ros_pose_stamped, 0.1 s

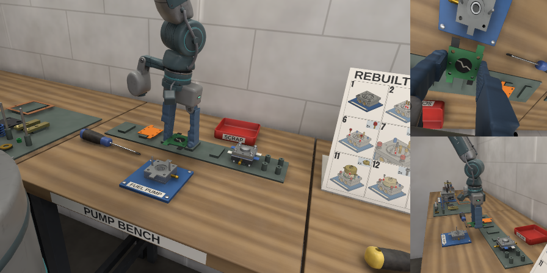R 511 -124 66, 0 11 -99, 3 99 11, 55. Base. Camera -52 -417 372, 85 30 -43, 36 -93 7
pose: {position: {x: 0.5106, y: -0.1241, z: 0.0664}, orientation: {x: 0.013, y: 0.998, z: 0.057, w: 0.002}}
gripper: {position: 0.0553}
base: {forward: 0.0000, left: 0.0000, turn_left: 0.000}

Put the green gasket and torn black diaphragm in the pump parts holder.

pose: {position: {x: 0.5623, y: -0.1247, z: 0.0528}, orientation: {x: 0.013, y: 0.998, z: 0.057, w: 0.005}}
gripper: {position: 0.0536}
base: {forward: 0.0000, left: 0.0001, turn_left: 0.000}
